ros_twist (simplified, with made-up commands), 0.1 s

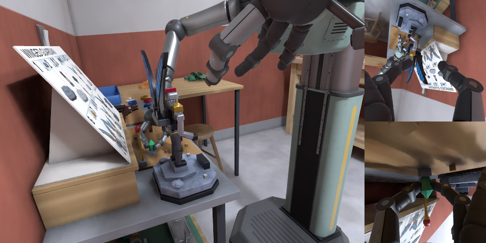R 603 -26 35, 42 70 -58, -86 52 0, 13, tips 0 -15 143, 23 94 137, 0 16 146, -23 95 135. L 547 370 303, 26 -61 -75, 92 40 -1, 44, tips 0 32 145, 23 -103 129, 0 -30 147, -23 -102 129. Base. Camera 706 629 345, -29 -89 -34, -94 34 -8

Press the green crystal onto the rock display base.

right_twist: {linear: {x: 0.001, y: 0.000, z: 0.030}, angular: {x: 0.00, y: 0.00, z: 0.00}}
right_gripper: {position: 0.000}
right_thumb: {thumb_x: 0.000, thumb_y: -0.001, thumb_z: 0.012}
right_index: {index_x: 0.000, index_y: 0.000, index_z: 0.000}
right_middle: {middle_x: 0.000, middle_y: -0.011, middle_z: -0.006}
right_ring: {ring_x: 0.000, ring_y: -0.020, ring_z: 0.008}
left_twist: {linear: {x: 0.000, y: 0.000, z: 0.000}, angular: {x: 0.00, y: 0.00, z: 0.00}}
left_gripper: {position: 0.044}
left_thumb: {thumb_x: 0.000, thumb_y: 0.000, thumb_z: 0.000}
left_index: {index_x: 0.000, index_y: 0.000, index_z: 0.000}
left_middle: {middle_x: 0.000, middle_y: 0.000, middle_z: 0.000}
left_ring: {ring_x: 0.000, ring_y: 0.000, ring_z: 0.000}
cmd_vel: {linear: {x: 0.000, y: 0.000}, angular: {z: 0.00}}
